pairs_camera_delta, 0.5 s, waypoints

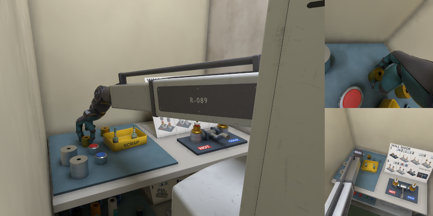R -318 131 942, -2 96 28, -87 -15 47, 33, tips 15 23 122, 24 71 123, 6 72 123, -8 30 74, -17 31 66. Base. Camera 433, 2 -96 -28

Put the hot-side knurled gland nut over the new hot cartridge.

position x=+7 y=-43 z=-11 rotation rx=+0.0 ry=+0.4 rz=+0.6 grip=-15 thumb thumb_x=+1 thumb_y=+17 thumb_z=-5 index index_x=-1 index_y=-10 index_z=-2 middle middle_x=+0 middle_y=-9 middle_z=-3 ring ring_x=+0 ring_y=-2 ring_z=-7 little little_x=+1 little_y=-1 little_z=-8 | base forward=+0 left=+0 turn_left=+0.0
